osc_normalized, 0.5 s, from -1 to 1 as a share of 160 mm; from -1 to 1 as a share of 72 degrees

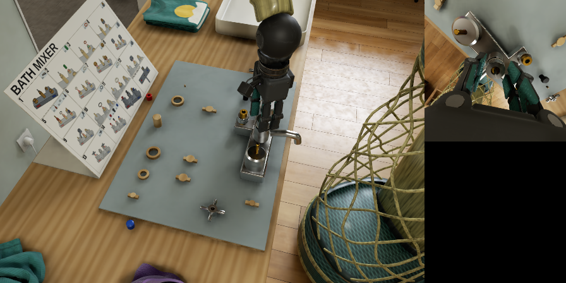R 542 -95 131, 0 0 -100, 0 -100 0, 44. Camera 845 462 797, -18 -60 -78, -96 29 0

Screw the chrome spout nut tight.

[-0.002, 0.003, 0.002, 0.002, 0.000, 0.774, 0.22]
